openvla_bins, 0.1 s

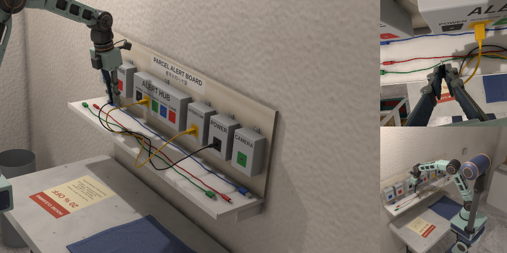R -261 -103 1943, 10 84 54, 71 32 -63, 10. Base. Camera 835, 7 -91 -41

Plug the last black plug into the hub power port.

137 125 128 127 133 132 0 128 128 128
